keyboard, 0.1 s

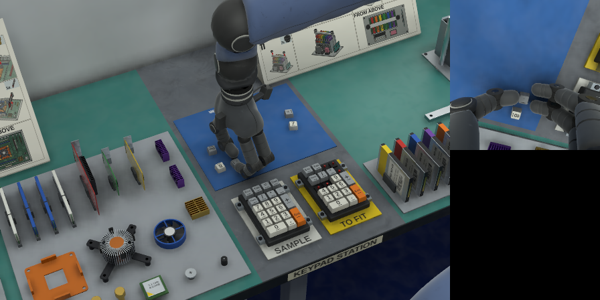R -9 1104 1044, 0 100 0, 62 0 -78, 17, tips 0 -20 159, 15 19 160, -15 19 161. Camera 1964, -2 72 70, 100 3 0

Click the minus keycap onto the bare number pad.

> x9
